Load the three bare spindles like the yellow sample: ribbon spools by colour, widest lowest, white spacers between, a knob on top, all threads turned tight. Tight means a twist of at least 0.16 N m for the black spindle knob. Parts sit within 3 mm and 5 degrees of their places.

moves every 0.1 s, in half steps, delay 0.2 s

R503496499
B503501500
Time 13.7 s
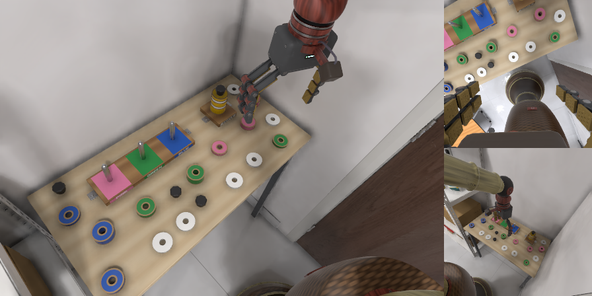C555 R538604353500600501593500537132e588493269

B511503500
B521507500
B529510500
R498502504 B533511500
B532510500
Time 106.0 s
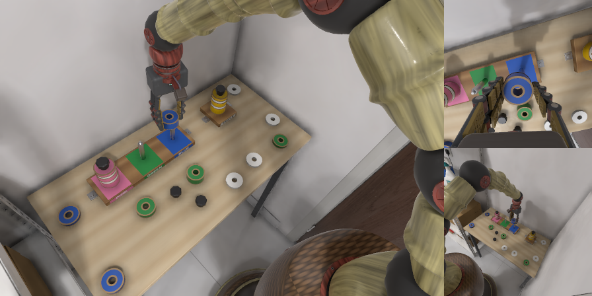C555 R479661389500600499585500553053e535528326

hold
R502494496502500501500
hold
R503496499
R503498499
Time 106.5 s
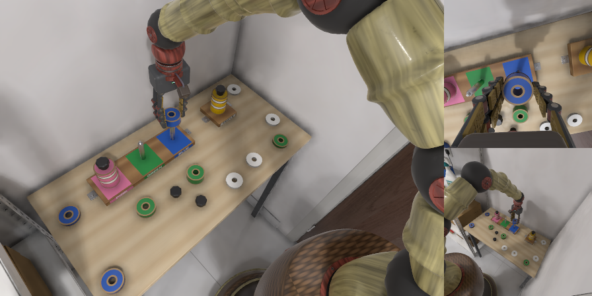C555 R479661390500600500584500554053e536528326

R502504501
R504512502
R504518502
R503520499
R503522499
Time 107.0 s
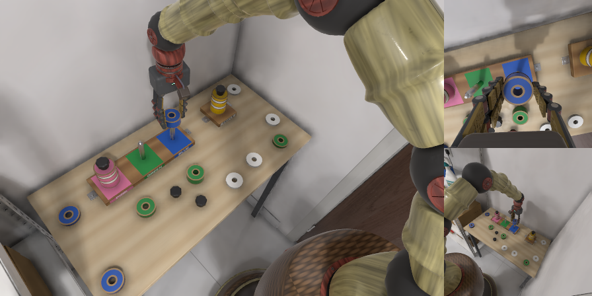C555 R480664391500600500584500554053e535529327

R503528497
R503540499
R503554499
R503560499
R503558499
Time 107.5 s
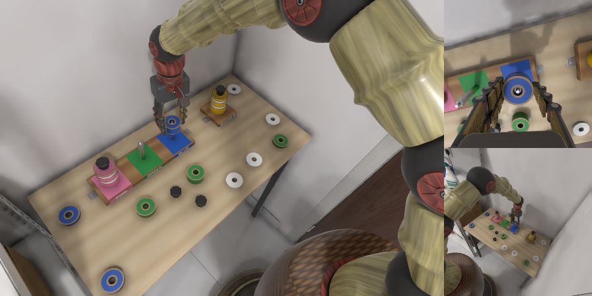C555 R480674390500600500584500554053e532535330

R503544499
R503528499500500500514
R503512499
hold
hold
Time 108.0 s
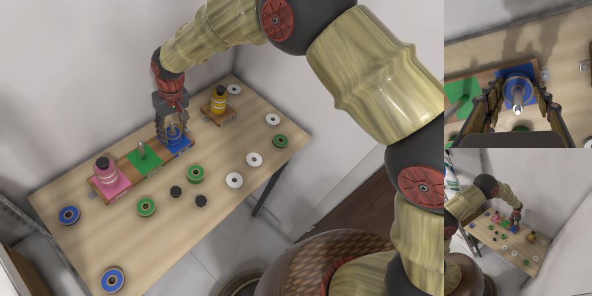C555 R480685391501600500584500554054e530541333

hold
hold
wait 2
R500480504
R496462514501500503497
R494438534
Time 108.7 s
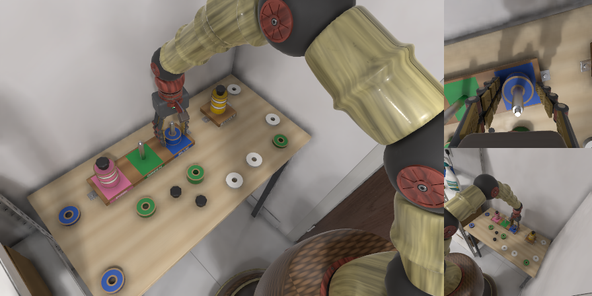C555 R480685391501600500584500554068e530541333

R499430554500500500500
R513432579
R530448595
R549466601
R561476599
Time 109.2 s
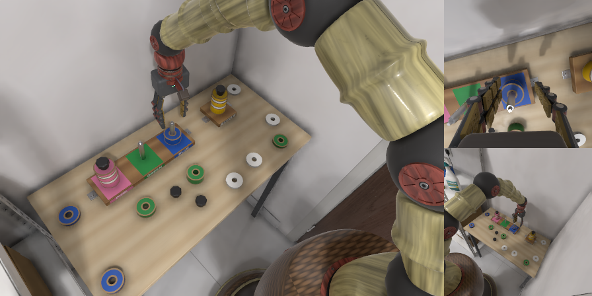C555 R480670404500600500584500554065e534539337

R569484594
R574488589
R579496585
R583500582
R588506580
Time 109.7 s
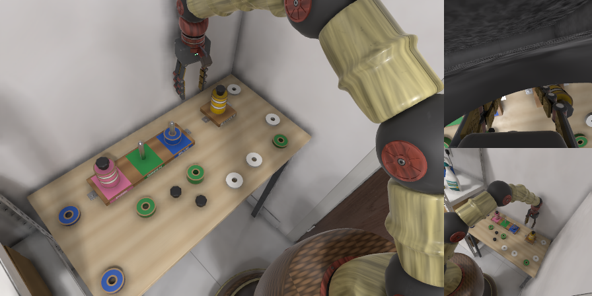C555 R496666429500600500584500554065e543545349

R590512576
R592520571
R593530562
R588540554
R578546541
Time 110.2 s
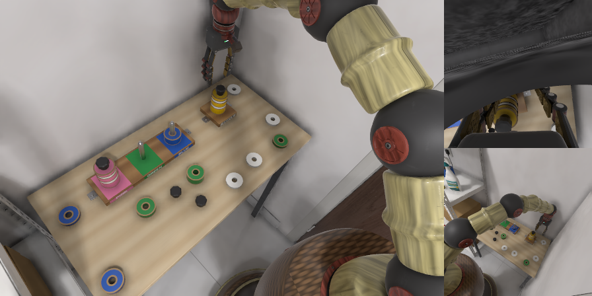C555 R518670449500600500584500554065e554555360

R555544525
R532534511
R512518503
hold
hold
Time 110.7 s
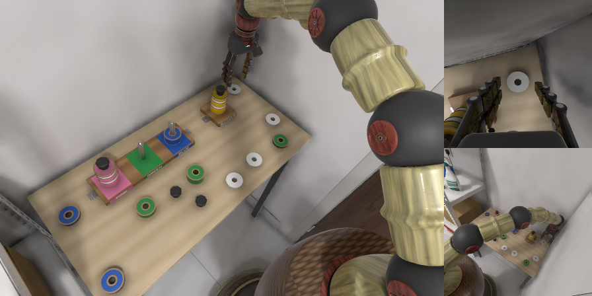C555 R533681457500600500584500554065e559564366

hold
hold
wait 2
R500496496
hold
hold
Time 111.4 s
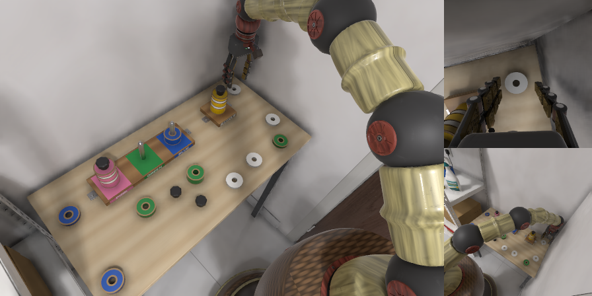C555 R533681457500600500584500554065e559564366

hold
R500506494
R501516492
R502530490
R500536494
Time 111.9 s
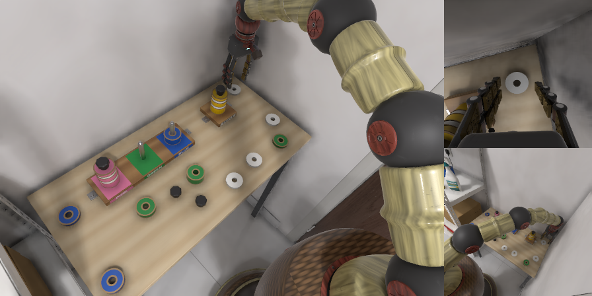C555 R532683456500600500584500554065e559564366

R500532496
R501522498
R502510496
hold
hold
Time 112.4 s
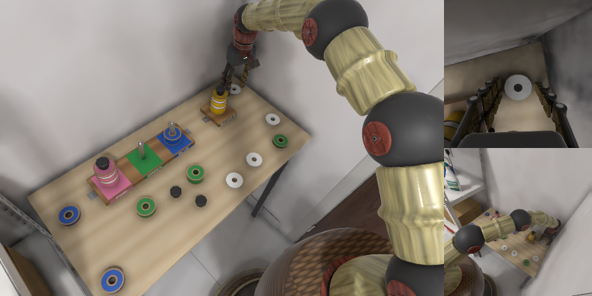C555 R532691456500600500584500554065e558569367

R501494498499500502474
hold
hold
hold
R503496499
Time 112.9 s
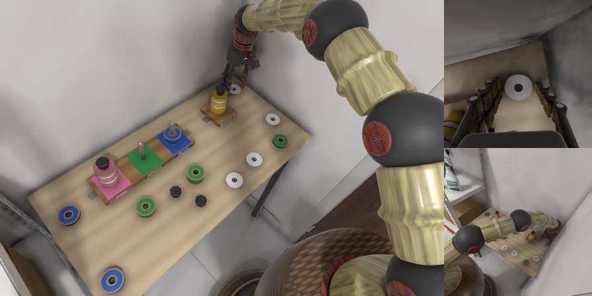C555 R532691456500600500584501554065e559569367

hold
hold
hold
hold
hold
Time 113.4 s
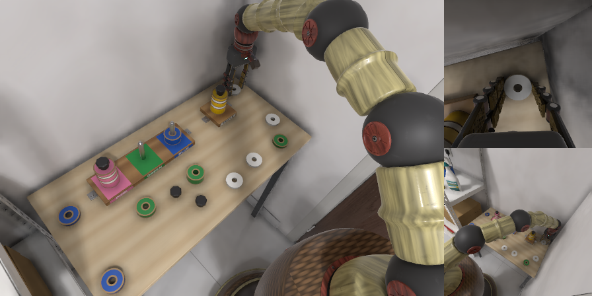C555 R532691456500600500584501554051e559569367

hold
hold
R493482495
R486464492
R471438486
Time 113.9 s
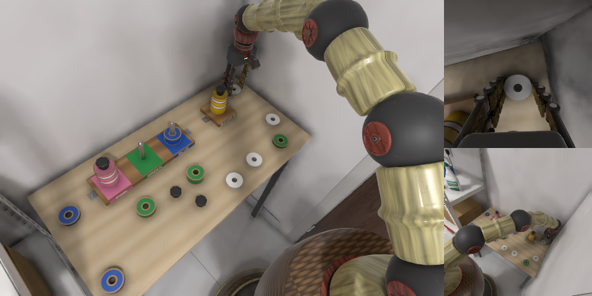C555 R532690456499600500584501554050e559568367

R457422478
R443410470
R435410462
R429420451
R426430443
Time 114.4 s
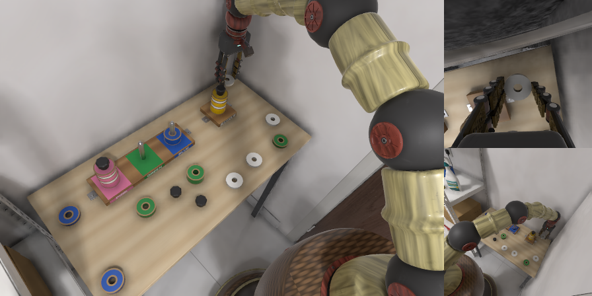C555 R520671450500600500584500554050e554555360

R426448433
R427464420
R434482408
R441492402500500500500
R450500397
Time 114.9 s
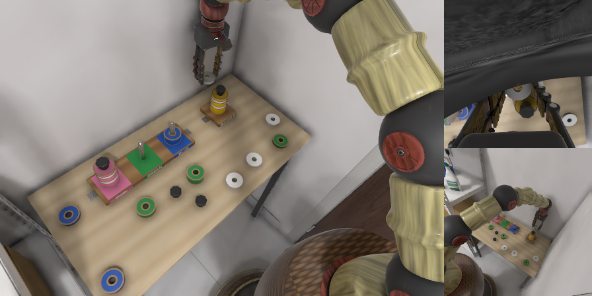C555 R501660432500600500584500554050e545542348

R453504394
R456504393
R455500395
R454498401
R454500412
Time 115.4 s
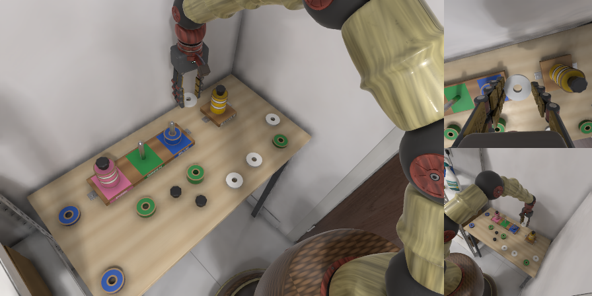C555 R488661405500600501584499554050e539532334

R464502435
R474500459
R490500478
hold
R503496499
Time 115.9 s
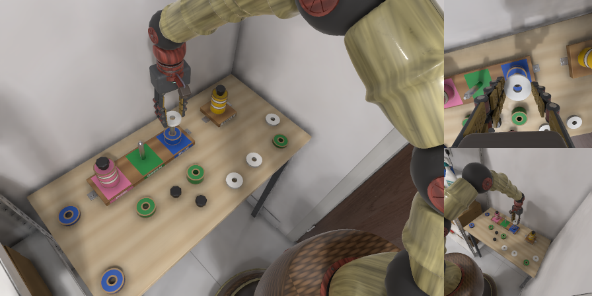C555 R479662391500600501584500554050e535529326

hold
hold
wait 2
R504496500
hold
hold
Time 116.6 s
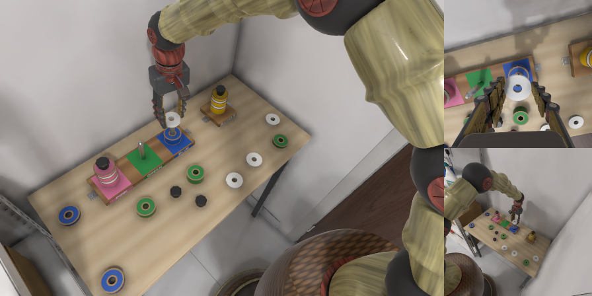C555 R479662391500600500584500554050e535529326

hold
R503504499
R503512499
R503518499
R503520499
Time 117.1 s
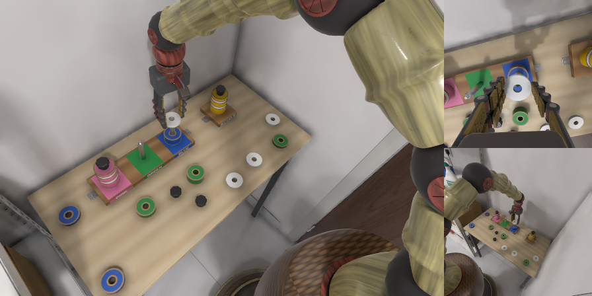C555 R479664391500600500584500554050e535530327

R503524499500500500500
R503528499
R503538499
R503544499
R503540499
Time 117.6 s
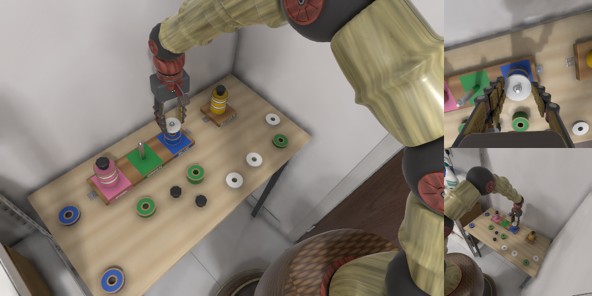C555 R479671391500600500584500554050e533534329

R503528499500500500515
R503514497
R503502499
hold
hold
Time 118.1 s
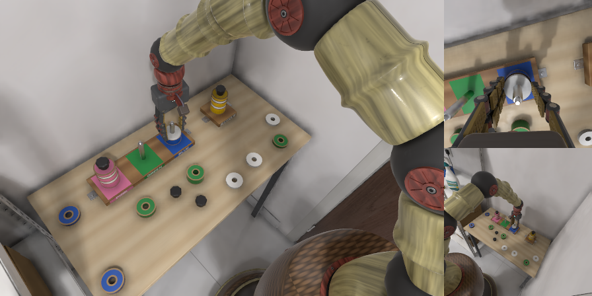C555 R479678391500600500584500554050e531538332

hold
hold
hold
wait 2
R507490483
R510482465502500501503
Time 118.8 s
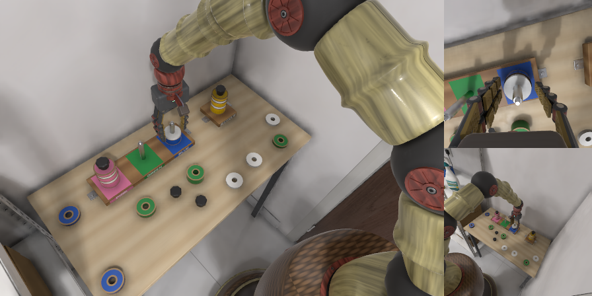C555 R479679391500600500584500554065e531538332

R505476435
R494476409
R482480393
R475484388
R471488386
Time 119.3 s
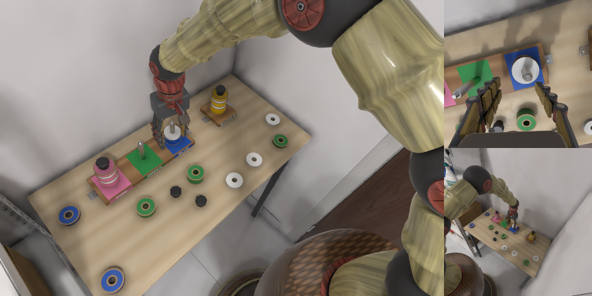C555 R479675376500600501584500554068e532529321

R471490386
R471490388
R471492386
R470494384
R470494386
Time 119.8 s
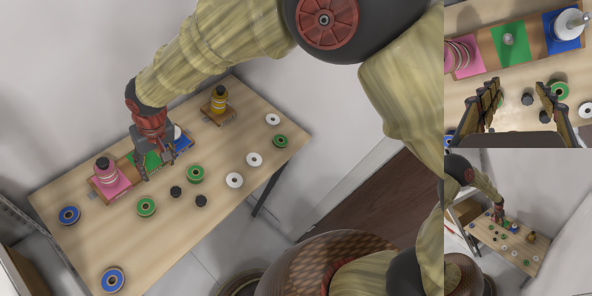C555 R471673348500600501584499554068e528523305

R469494387
R471496388
R470500386
R470502386
R470506386
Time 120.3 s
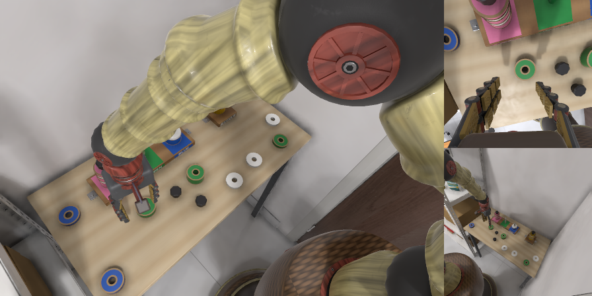C555 R463672318500600501584499554068e524521291

R471510388
R473518393
R476526406
R484530435
R491530464
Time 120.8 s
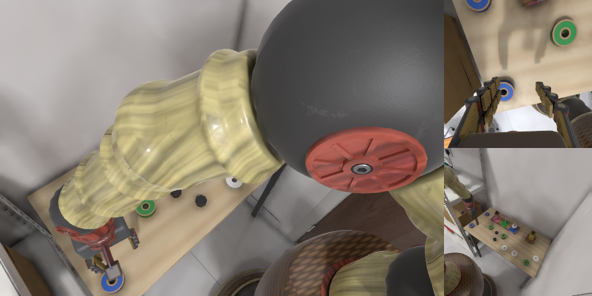C555 R455676290500600501584499554068e518524277

R496518488
hold
hold
hold
R503506497
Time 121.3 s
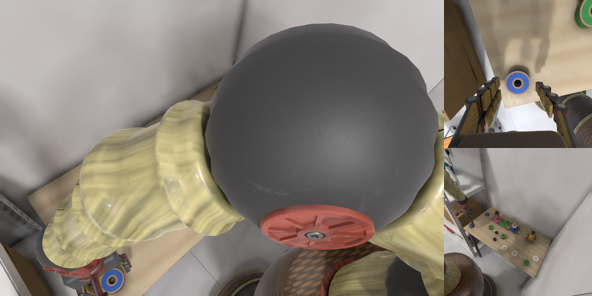C555 R453681283500600500584500554068e515526275

R502516496
R501530498
R501534498
R503532499
R503522499
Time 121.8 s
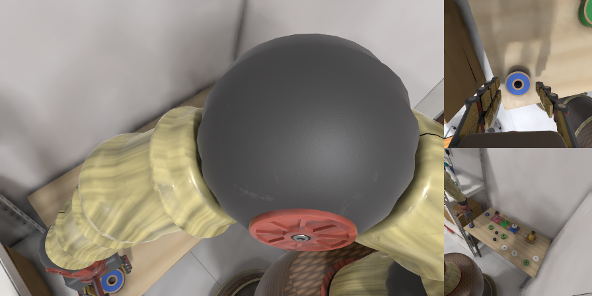C555 R453686283500600500584500554068e512530276

hold
R503500499
R503496499
R503496499500500500474
R503496499
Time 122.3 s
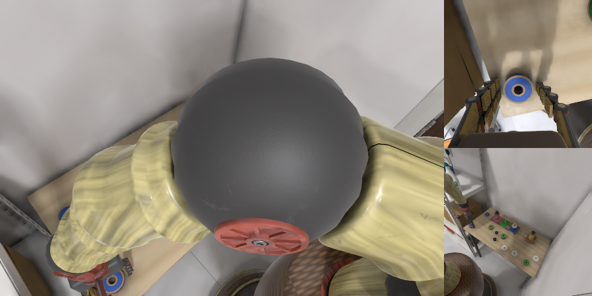C555 R453690283500600500584500554068e510532276

hold
hold
hold
hold
hold
hold
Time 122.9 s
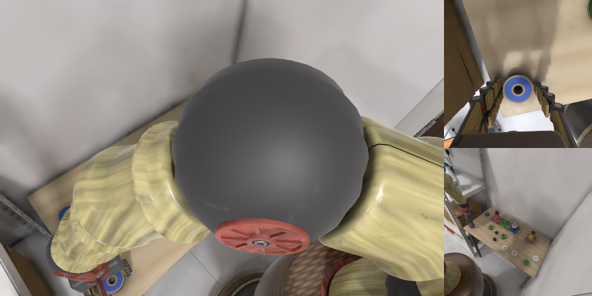C555 R453690283500600500584500554054e510532276

hold
hold
hold
hold
R504482506
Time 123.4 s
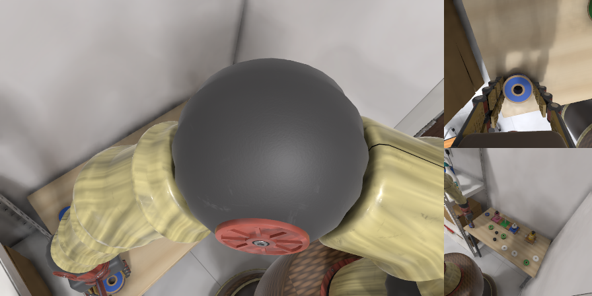C555 R453690283500600500584500554053e510532276

R508466518
R513448547
R521444574
R526446595
R531456604
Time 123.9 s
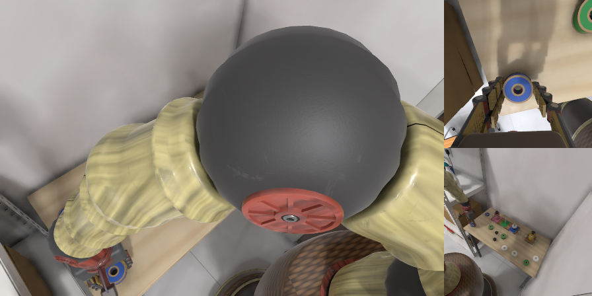C555 R455682292499600500584501554053e516527280

R528460609
R530464610
R529464612
R529468612
R529470614
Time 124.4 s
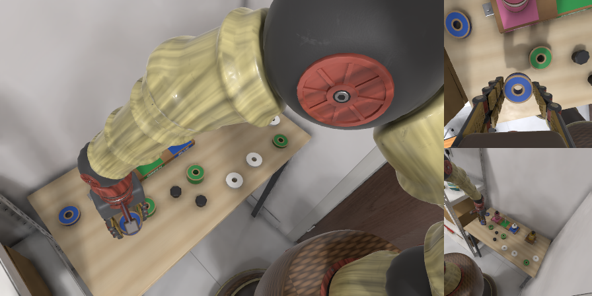C555 R462673319500600499584501554053e525522293

R531472613
R530472614
R530474614
R530476614
R530476614
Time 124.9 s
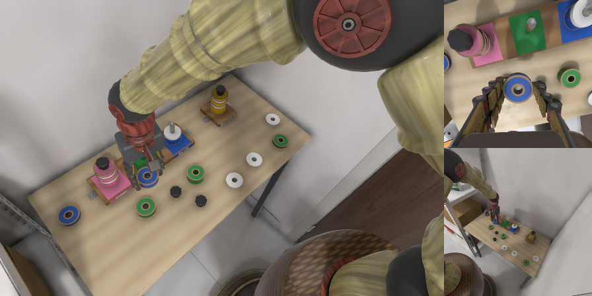C555 R469666349500600499584500554053e530521306

R530476614
R531478613
R528484609
R528492600
R522498576
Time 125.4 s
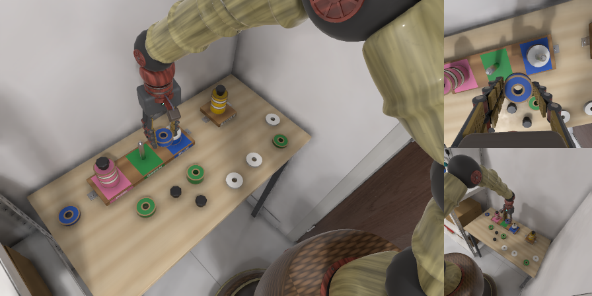C555 R477661378500600500584500554053e535525320

R515502552
R508500523502500501500
R504498506
hold
hold
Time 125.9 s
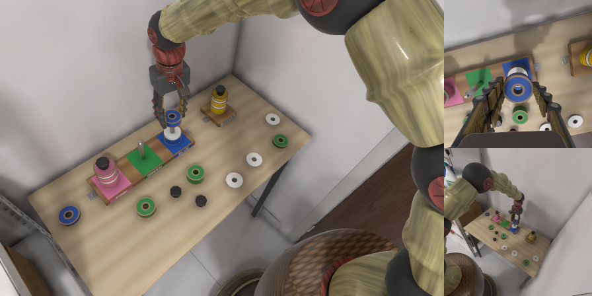C555 R480662391500600500584500554053e535529326

R501504498
R500512500
R503516499
R503518499
R503520497
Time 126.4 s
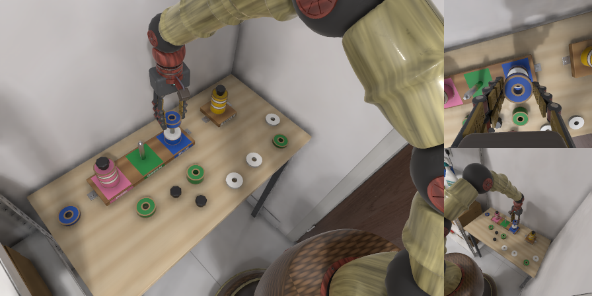C555 R479665391500600500584500554053e535530327

R503524499
R503530499
R503536499
R503534499
R503524499500500500515
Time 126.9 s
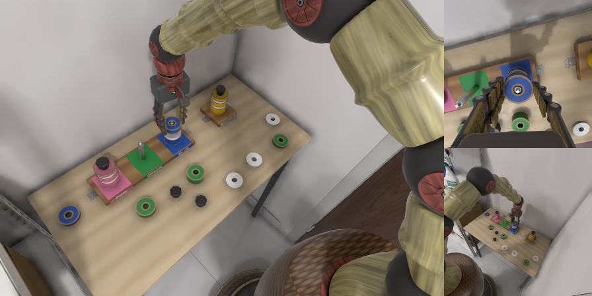C555 R480672390500600500584500554053e533534329

hold
R503500497
hold
hold
hold
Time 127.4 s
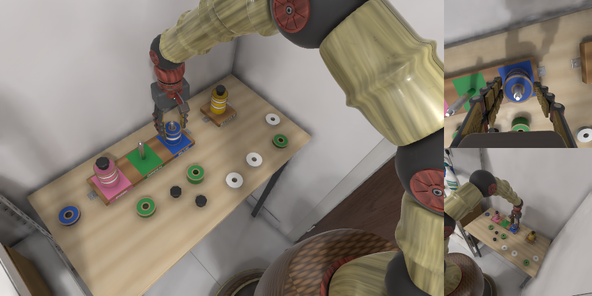C555 R480676390500600500584500554067e532536330

hold
hold
R508482490
R521468481499500502497
R548454474
R577452476
